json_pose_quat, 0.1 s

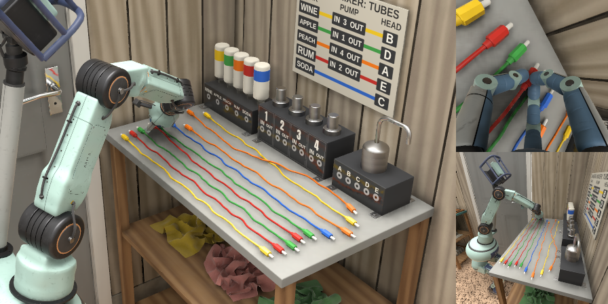R 473 350 32, 4 73 -68, 89 28 36, 6, tips 0 -13 146, 5 2 143, -10 9 146. Base. Camera -453 -1343 975, 51 71 -48, 82 -58 1
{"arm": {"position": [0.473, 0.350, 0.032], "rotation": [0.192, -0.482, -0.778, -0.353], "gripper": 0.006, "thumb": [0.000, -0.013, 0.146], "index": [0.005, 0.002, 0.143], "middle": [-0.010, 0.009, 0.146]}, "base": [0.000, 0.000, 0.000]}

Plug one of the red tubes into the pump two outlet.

{"arm": {"position": [0.473, 0.350, 0.046], "gripper": 0.000, "thumb": [0.000, -0.008, 0.144], "index": [0.004, 0.003, 0.142], "middle": [-0.004, 0.003, 0.142]}}
